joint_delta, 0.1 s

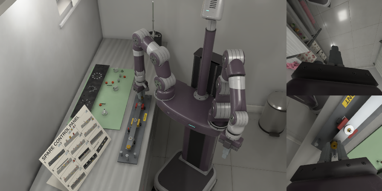R joints 100 17 43 121 31 0 -30, 22 -413 892, 1 1 -100, 98 -18 0, 22. L joints 38 -4 -6 139 12 42 -47, 287 331 1143, 22 0 -98, 0 100 0, 0. Torso joints 760. Base. Camera 1127 557 2309, -55 -47 -69, -63 78 -3

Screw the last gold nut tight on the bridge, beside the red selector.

R501507493499641499653494 L499498500501500500501500 B500500500
